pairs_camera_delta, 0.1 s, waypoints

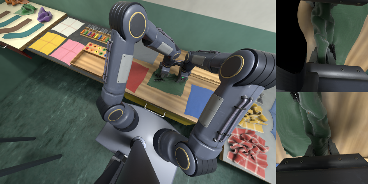R 310 -99 729, 0 40 91, 27 -88 39, 37. L 187 -132 714, 0 39 92, -28 88 -37, 22. Base. Head 30 66. Camera 1463, 0 -40 -92

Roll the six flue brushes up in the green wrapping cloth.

R: position x=+1 y=-3 z=+2 rotation rx=+0.2 ry=+0.2 rz=+0.4 grip=+29 | L: position x=-1 y=+2 z=-3 rotation rx=+2.3 ry=+0.7 rz=-0.3 grip=-3 | base forward=+0 left=+0 turn_left=+0.0
